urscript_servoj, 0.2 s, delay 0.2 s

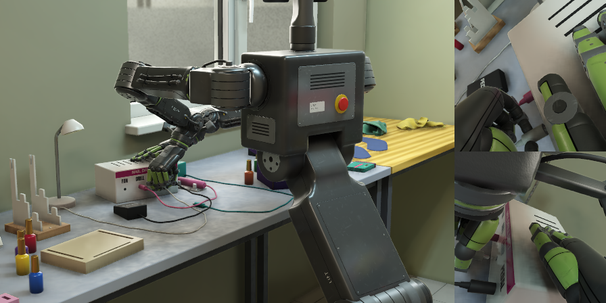R joints 69 17 -86 66 -68 35 142, 544 78 57, -7 33 -94, 38 88 28, 31, tips 55 104 75, 27 144 96, 4 155 101, -18 147 94, -40 124 84. L joints 91 16 -120 90 -98 92 -14, 459 142 29, 0 -8 -100, 2 -100 8, 2, tips 17 -34 106, 18 -58 108, 6 -45 63, -11 -42 56, -22 -42 51. Torso joints 421. Base. Camera -1299 1276 573, 77 -60 -20, -62 -79 0
servoj([1.2033, 0.2916, -1.5059, 1.1515, -1.1809, 0.6181, 2.4736]) # right
rq_move(174) # right
set_thumb([0.055, 0.104, 0.075]) # right
set_index([0.027, 0.144, 0.096]) # right
set_middle([0.004, 0.155, 0.101]) # right
set_ring([-0.018, 0.147, 0.094]) # right
set_little([-0.040, 0.124, 0.084]) # right
servoj([1.5899, 0.2842, -2.0867, 1.5740, -1.7038, 1.6103, -0.2363]) # left
rq_move(249) # left
set_thumb([0.017, -0.034, 0.106]) # left
set_index([0.018, -0.058, 0.108]) # left
set_middle([0.006, -0.045, 0.063]) # left
set_ring([-0.011, -0.042, 0.056]) # left
set_little([-0.022, -0.042, 0.051]) # left
set_torso([0.421])
set_base([0.000, 0.000, 0.0000])

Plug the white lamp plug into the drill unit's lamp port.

servoj([1.2041, 0.2622, -1.5388, 1.1104, -1.1797, 0.6901, 2.4756]) # right
rq_move(214) # right
set_index([0.027, 0.146, 0.095]) # right
set_middle([0.009, 0.140, 0.114]) # right
set_ring([-0.013, 0.131, 0.110]) # right
set_little([-0.036, 0.113, 0.095]) # right
servoj([1.5870, 0.2734, -2.0841, 1.5255, -1.7049, 1.6062, -0.2737]) # left
rq_move(254) # left
set_thumb([0.018, -0.042, 0.103]) # left
set_index([0.019, -0.050, 0.104]) # left
set_ring([-0.011, -0.043, 0.056]) # left
set_little([-0.021, -0.041, 0.051]) # left
set_base([0.000, 0.000, -0.0006])
